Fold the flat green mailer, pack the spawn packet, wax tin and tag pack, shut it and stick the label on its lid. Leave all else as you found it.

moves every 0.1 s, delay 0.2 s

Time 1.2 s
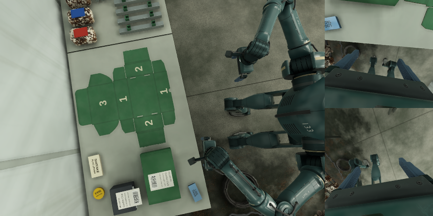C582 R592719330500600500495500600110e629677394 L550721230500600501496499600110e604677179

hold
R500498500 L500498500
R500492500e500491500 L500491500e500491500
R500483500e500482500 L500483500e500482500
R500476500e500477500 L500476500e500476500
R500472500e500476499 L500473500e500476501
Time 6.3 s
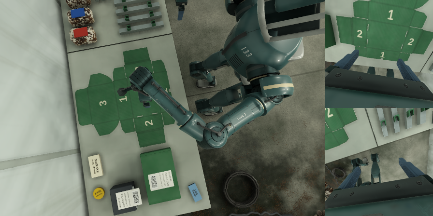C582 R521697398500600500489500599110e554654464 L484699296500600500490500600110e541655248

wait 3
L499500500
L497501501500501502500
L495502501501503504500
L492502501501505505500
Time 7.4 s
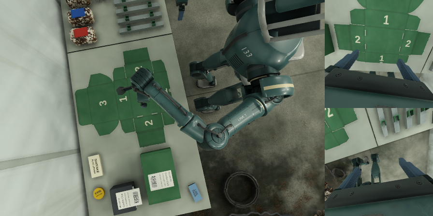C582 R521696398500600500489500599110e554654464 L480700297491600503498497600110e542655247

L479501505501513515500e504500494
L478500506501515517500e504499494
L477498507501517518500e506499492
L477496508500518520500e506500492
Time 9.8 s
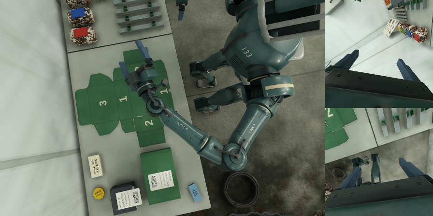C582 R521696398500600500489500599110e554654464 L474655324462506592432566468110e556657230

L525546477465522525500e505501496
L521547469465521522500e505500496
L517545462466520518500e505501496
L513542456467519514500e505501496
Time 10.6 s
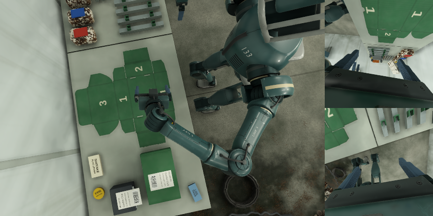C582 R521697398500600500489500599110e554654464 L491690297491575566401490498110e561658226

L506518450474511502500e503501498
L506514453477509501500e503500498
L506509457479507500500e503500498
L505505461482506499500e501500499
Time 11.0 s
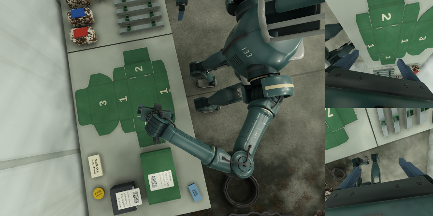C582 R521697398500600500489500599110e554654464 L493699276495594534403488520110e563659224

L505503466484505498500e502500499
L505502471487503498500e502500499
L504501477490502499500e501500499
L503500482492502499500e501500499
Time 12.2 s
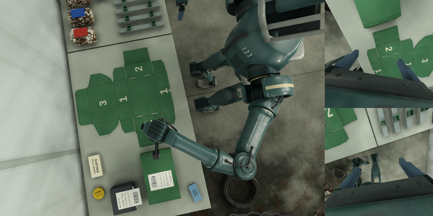C582 R521697398499600500489500599110e554654464 L496701253499600500405499531110e565659223

R448526473499498504460e468499471 L453549489500480510460
R449525473499498505460e469501470 L454547489500480511460
R448525473499498506460e470503468 L455547490501480510460
R448526472499499506460 L459548491501483509460
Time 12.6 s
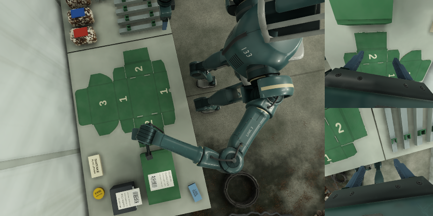C582 R503706388495600499487500599082e541654454 L480718250489599499401489508084e558666226

R448526473499499506460 L466548492500487507460
R449525473499498505460 L477543494499493505460
R448524473499498505460 L486536497500498502460
R448524472499498506463 L493528498500500501462
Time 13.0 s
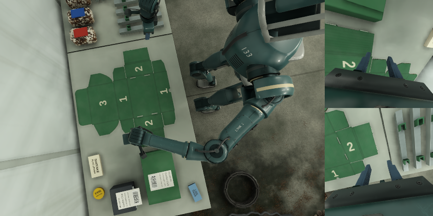C582 R482716377488599498485500599046e529656441 L464738246478598496404478484048e549675233

R448524472499498506500 L496519500
R448525472499498506500 L498510500
R449526473499499506500
R456531477500499504500
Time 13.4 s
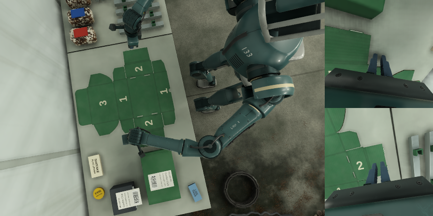C582 R458727365482598496482500598006e520664424 L460749246477597496405476482008e546680237

R465534483500499503500
R476534490 L498505499
R486531495
R492524498
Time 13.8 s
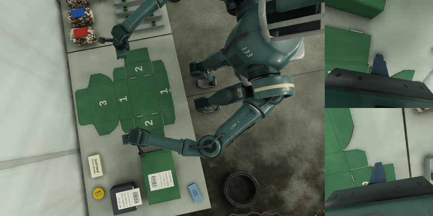C582 R442740356477597496481500598000e515675403 L460749246477597496405476482000e545681237

R495518499500500501500
R497510499
R498504500
hold
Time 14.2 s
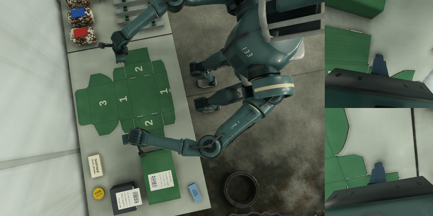C582 R440750356477597495481500598000e515682396 L460749246477597496405476482000e545681237

hold
R499502500
R499504500
R499506500
R499501500 L499501500500500500500
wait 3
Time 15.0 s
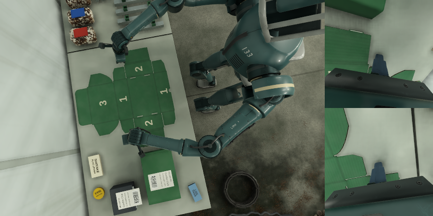C582 R440750356476597495481500598000e515683396 L460749246477597496405476482000e545681237

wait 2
R501501500 L500502502
R509502501 L504502513
R518503502 L510502524
R526504507 L519502528500500500500
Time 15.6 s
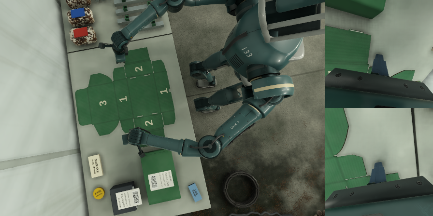C582 R440750356476597496481500598000e515682397 L460749246476597496405476482000e546681237

R530504512 L526502523
R532505516 L530502519
R531505516 L530502517
R530505517500500498500 L530503517500499499500
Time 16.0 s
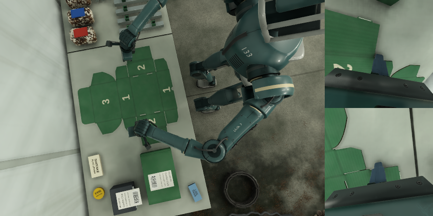C582 R449749359475597495481500598000e515678409 L468749255475597495405475482000e549679233

R530505517 L529503516
R531505517 L530503517
R532505517 L530503517
R532505517 L531503518
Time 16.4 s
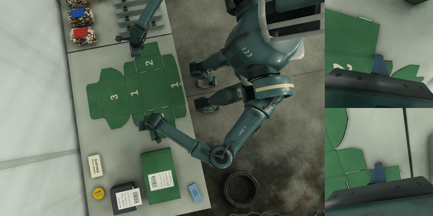C582 R461749365475597495481500598000e518675423 L479749262475597494405474481000e555677227

R532506517 L530503517
R532506517 L531503517501500498500e509496495
R531506516 L528503515
R521506512 L519503511
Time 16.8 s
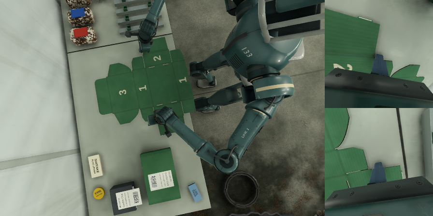C582 R472749371474596495481500598000e522673433 L491749269475597495405475481000e559677224

R511506506501499497500
hold
hold
R511490496501501497540 L498482499502499499540
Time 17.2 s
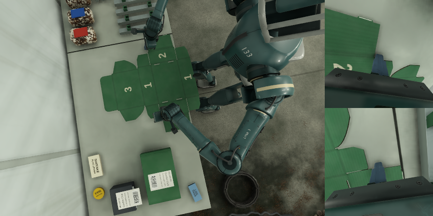C582 R478749374474597494480500598000e525672439 L497749272475597495405475481000e561676223

R521477488501501496540e499485495 L496463498506498498540
R535476475501500496540e496484489 L492458496516493495540
R549490468501500494540e493489484 L493468495527489492540
R556500464501500494540 L491473494533486491540
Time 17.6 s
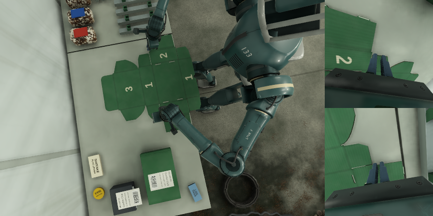C582 R482745372477597495481500598007e525669439 L497742272477597498405477478012e563674222

R556501464501500494540 L490473493534486491540
R557500464501500494540 L489473494534486491540
R557500464502500493536 L488474495534486491540
R557500464501500493500e489498458 L486475496534485491540
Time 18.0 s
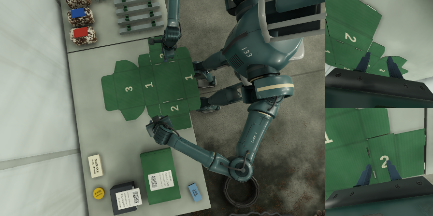C582 R507742356486599497480500598048e522666430 L493728269486590541411507455053e569675218

R557500464501499494500 L483477496533485489534
R556500464501499494500 L480481497531485486500
R554503466501500494500 L477484499530486483500
R539514475 L474487500530486482500
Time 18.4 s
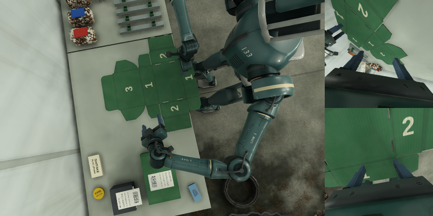C582 R527742343493600499480500598079e517665413 L487719267486568572423538449084e570679218

R522525486500500497500 L471488500530485482500
R507527495 L470489500529485482500
R500524499 L471490499527486483500
R496521499 L481494499518491489500
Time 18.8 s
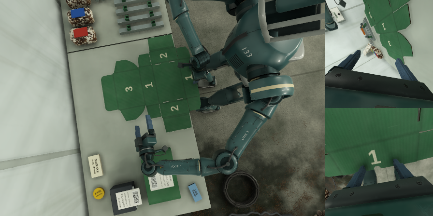C582 R544749332500600500480500598079e515670397 L475712266480531593450579463100e561686223

R493520499 L493498499
R495513499
hold
R499501500
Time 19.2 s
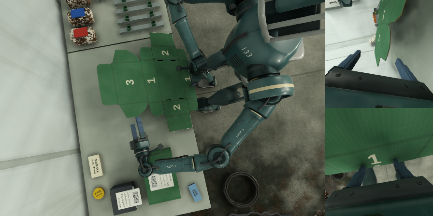C582 R543756331500600500480500598079e515676396 L469710266474514596465591477100e556691228

hold
hold
L508490513499500507473
L515482527498500512500e525491480
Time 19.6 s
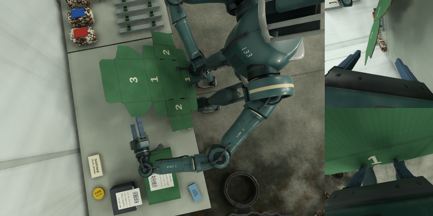C582 R543757331500600500480500598079e515677396 L469710266474514595465591477100e557691228

L509487536498500510500
L496499538
L488506539
L489506536
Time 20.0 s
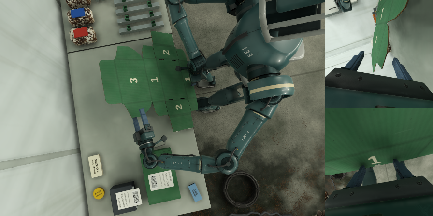C582 R543757331500600500480500598079e515677396 L472705277472513595454585475077e563689223

L493503524
hold
hold
L500500499500500500460
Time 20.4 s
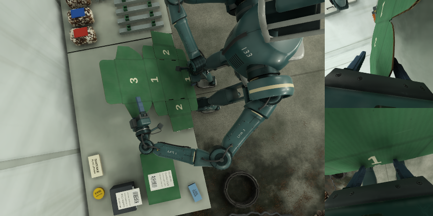C582 R542757331500600500480500598079e515677396 L469707289472513595454585475073e558691226

L500500500500500500460
L500500500500500500460
L500500500500500500460
L500500499500500500460
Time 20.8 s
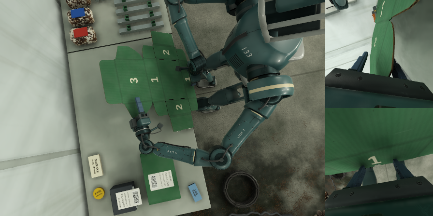C582 R542757331500600500480500598079e515677396 L469707289472513595454585475057e558691226

L500500500500500500460
L500500500500500500466
hold
hold
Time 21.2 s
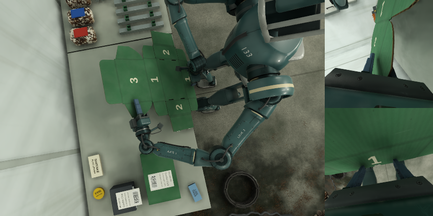C582 R542757331500600500480500598079e515677396 L469707289472513595454585475026e558691226

hold
L500501500
hold
hold
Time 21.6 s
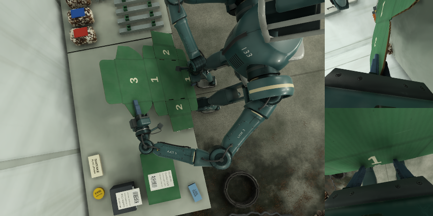C582 R543757331500600500480500598079e515677396 L469707289472513595454585475004e558691226

hold
R499482501500500500460
R496464502498500501460
R488459506489500505460
R480466511480500508460
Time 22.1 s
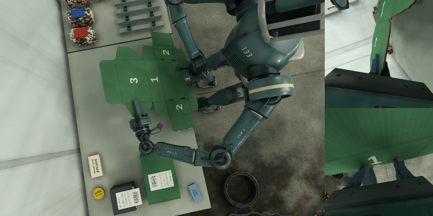C582 R543755331500600500480500598079e515675396 L469707289472512595454585476003e558691227

R474470515474500511460e511488572
R472473516473500511460
R472483512478499509460
R473496507485499506465
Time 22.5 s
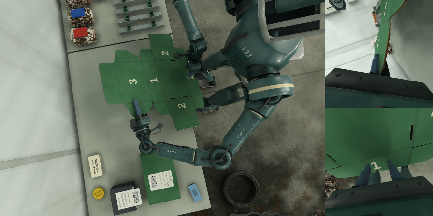C582 R535740335490597476479521595044e517668417 L469707289472513595455586475003e558691226

R475509501492500504500
R477516498 L499501499
R479517496 L494503498498500504500
R481514496 L490505497498500508500
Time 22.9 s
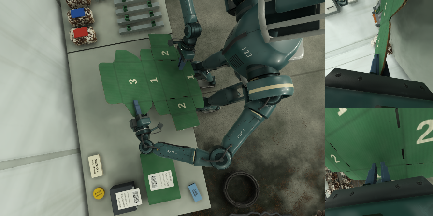C582 R525736339481587455475540588012e524672436 L469707289472513595455586475003e558691226

R483511496 L487506498497499511500
R485509497 L488507497498498512500
R482508497 L488507495498497511500
R480510496 L489509494498497510500
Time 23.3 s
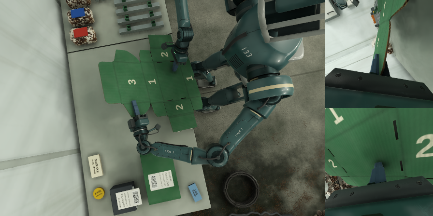C582 R517743337481586454475541588000e523675435 L466709289474513596447580474003e555692229

R484512497e497502494 L493510498498498510500
R487512498 L495510501498499511500
R487511498 L496510501498499511500
R488512497 L499510502498499511500
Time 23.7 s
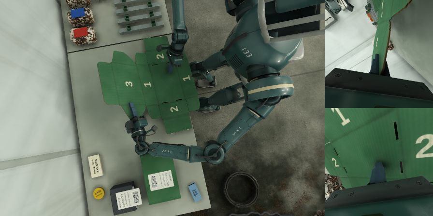C582 R511745336480586454475541588000e522676433 L462713287470512595435570471003e553695232

R492511498 L507503503498498512500
R497510499 L514493504497499514500
L519488505497501515500
L521488506497502516500
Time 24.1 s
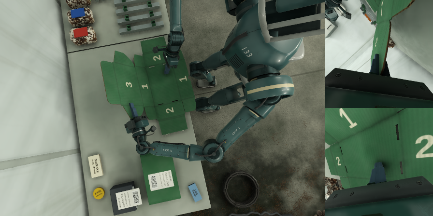C582 R506748335480586454475541588000e521677432 L463716288468509594424558469003e554698232

L521490506498503516500
L522492506498504516500e514499490
L522494507498505515500
L522495507497505515500
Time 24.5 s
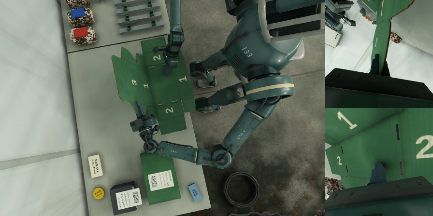C582 R506748335480586453475541587000e521677432 L471711289468504595413537469003e562699226

L523497507497505515500
L524499507497504516500
L524501507496505515500
L524503507496505515500
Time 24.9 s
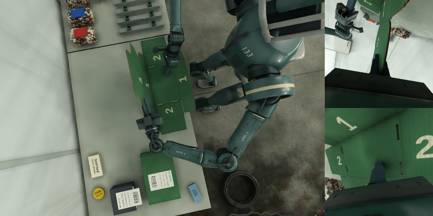C582 R506748335480586453475541587000e521677432 L480708291473500596405515474003e568699222

L523505507496504515500
R499506502501501499540 L523507507496502515500
R500496518501503498540 L522508506496502514500
R501486537501506496540 L521510506496501513500
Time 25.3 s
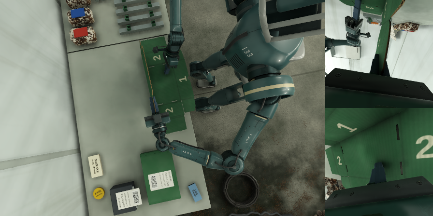C582 R506748335480586453475541587000e521677432 L490707293478500598403490478003e574700220

R502486553501510494540 L521512505497501514500
R502488555500512493540 L523514505496501515500
R501493558500513492540 L522516505496501515500
R499495557500515491535e539495542 L521518505496500515500
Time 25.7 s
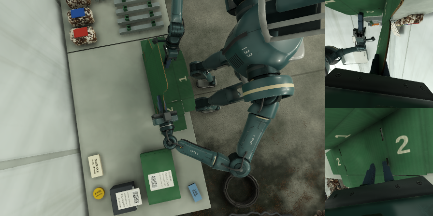C582 R507744348480587455484542589026e528674443 L499708295479500598407468480003e581701217

R495496548500519488500 L521521505496500516500
R491499537501524485500 L521523505496501516500
R488500527501529482500 L520524504496501517500e513500497
R488501520501532481500 L519522503496500516500e512499497
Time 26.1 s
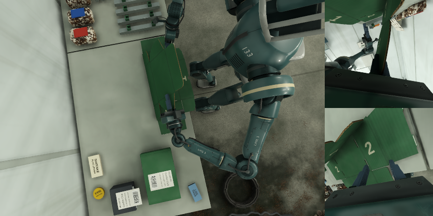C582 R507741371482590459509543590062e543672460 L509713298479499598418445482003e589701215

R487501517501534481500 L512515502497500510500
R486502516501534480500 L504508500
R485502515501533480500e493496494
R485504512501533481500e491496492
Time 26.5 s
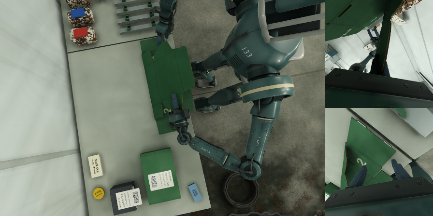C582 R502741380490593466557533575070e544672462 L516720299480499598433428485003e593701214

R480508505501533481500
R477515499501531482500
R482520496500520488500
R492521497500509495500
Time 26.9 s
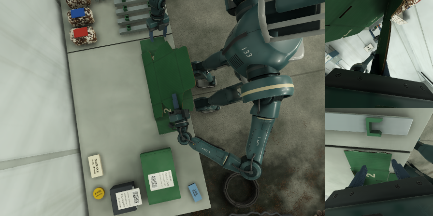C582 R495743385502595468592511538070e540672458 L516720299480499598433427486003e593701214

R498514498
hold
hold
L490496497501499490500
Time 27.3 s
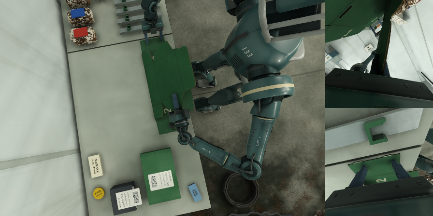C582 R491748384507594468598500520070e535674454 L516720299480499598433427486003e593701214

L482488496503499483500
L476485494504499479500
L474486494504499479500
L473488493504499479500
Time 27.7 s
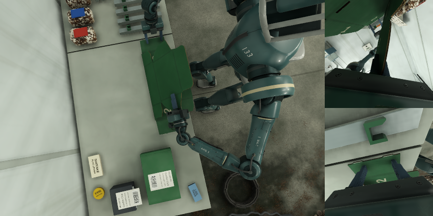C582 R491748384507594468598500520070e535674453 L514718299480499598428432485003e591701214

L472490493503499479500
L471493493503499479500
L470495493504499479500
L470497493504499479500
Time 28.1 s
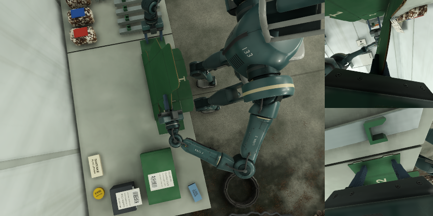C582 R491748384507594468598500520070e535674453 L504711297480499598411459482003e584701216

L470499493503499479500
L469502493503499479500
L469504492503499479500e477496510
L470506492503499479500
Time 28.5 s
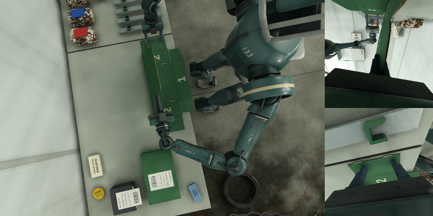C582 R491748384507594468598500520070e535674453 L493707295480499598403486480003e575701219

L470508492503499479500
L470511493503499479500
L471513493503499480500
L472515493503499480500
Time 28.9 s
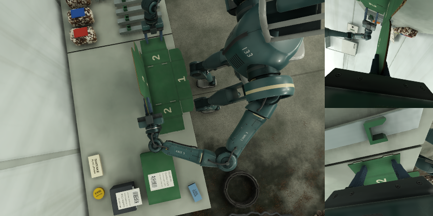C582 R490748384507594468598500520070e535674453 L481707292480499598403514480003e565700224

L474516493503499480540
L483513495502500487540
L493508497501500494540
hold
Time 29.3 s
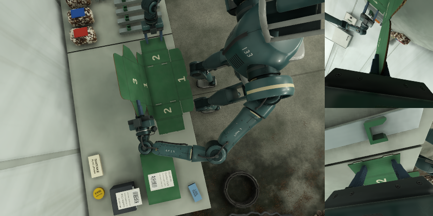C582 R490748384507594468598500521070e535674453 L470710290480499598410541482004e555700232

hold
hold
hold
hold
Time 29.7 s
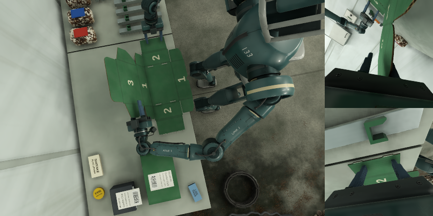C582 R490748384507594468598500520070e535674453 L469712289480499598413545482036e554700233

L499501497
L503501479
L508501458
L511501446
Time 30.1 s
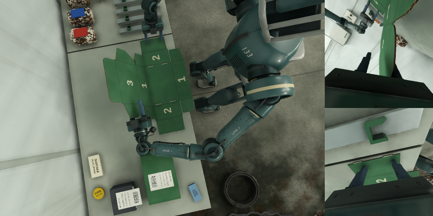C582 R490748384507594468598500520070e535674453 L469712289480500598413545482044e554700233

L514501449498500501500
L527500461491501508500e524487477
R501506499 L541499473483503516500
R507490497501500501500 L550499483478504521500
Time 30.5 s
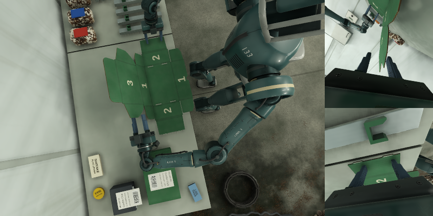C582 R490748384507594468598500520070e535674453 L473712270480500598412545481044e557699230

R515475491502500502500 L549500490477505522460
R524474480503501506500 L540501498478508525460
R532487470505501510500 L527502504479512527461
R535498464506501511500e489483484 L517505510480515527500
